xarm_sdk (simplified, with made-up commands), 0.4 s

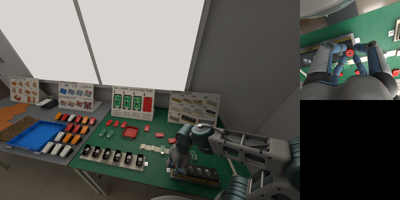R 303 68 97, 0 0 -100, 89 46 0, 33, tips 0 -26 157, 26 0 157, 0 26 158, -26 0 158. Base. Camera 27 176 711, 81 13 -57, 15 -99 0
arm.set_servo_cartesian([303.0, 67.9, 97.1, 179.9, -0.2, 117.1])
arm.set_gripper_position(176)
arm.move_thumb(0.0, -25.9, 157.0)
arm.move_index(26.3, 0.0, 157.5)
arm.move_middle(0.0, 26.3, 157.5)
arm.move_ring(-25.9, 0.0, 157.5)
base.move(0.0, 0.0, 0.0)

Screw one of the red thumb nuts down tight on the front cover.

arm.set_servo_cartesian([303.1, 67.7, 97.1, 180.2, -0.1, 169.2])
arm.set_gripper_position(177)
arm.move_thumb(0.0, -25.8, 157.0)
arm.move_index(26.4, 0.0, 157.5)
arm.move_middle(0.0, 26.4, 157.5)
arm.move_ring(-25.2, 0.0, 157.3)
base.move(0.0, 0.1, 0.0)
